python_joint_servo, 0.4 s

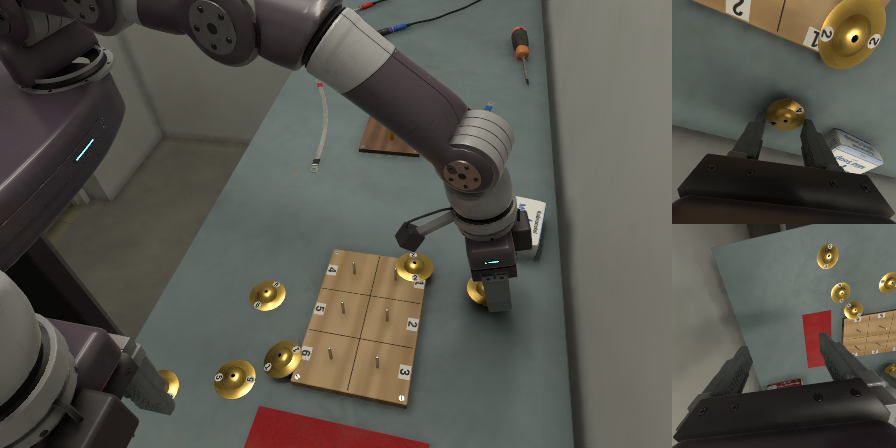R joints 11 10 24 107 0 39 -11, 402 -255 209, 0 0 -100, -1 100 0, 94. L joints -11 81 2 39 -7 44 24, 671 91 29, 24 4 -97, -15 99 0, 50. Torso joints 749. Camera 604 -309 555, -23 65 -73, 97 24 -9
right.servo_j([0.191, 0.178, 0.418, 1.860, -0.001, 0.680, -0.198])
right.gripper.move(0.094)
left.servo_j([-0.187, 1.406, 0.042, 0.689, -0.115, 0.774, 0.411])
left.gripper.move(0.050)
torso.move(0.749)

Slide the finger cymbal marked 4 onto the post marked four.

right.servo_j([0.191, 0.176, 0.418, 1.861, -0.001, 0.679, -0.199])
left.servo_j([-0.197, 1.151, 0.149, 0.932, -0.131, 0.682, 0.441])
left.gripper.move(0.044)
